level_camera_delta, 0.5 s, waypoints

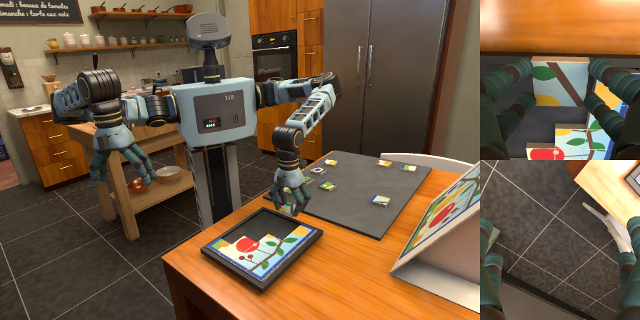R -308 266 625, 0 100 0, 100 0 -7, 112, tips 19 -66 131, 19 66 131, -19 66 131, -19 -66 131. L 113 456 748, 1 100 1, 73 0 -68, 45, tips 19 31 130, 19 -30 131, -19 -31 131, -19 30 131. Base. Camera 526, -3 36 93, 100 9 0

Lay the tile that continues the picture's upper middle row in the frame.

R500500500500500500500i500500500m500500500r500500500 L448510444498501501485t500493499i500513497m500513497r500487497 B500500500
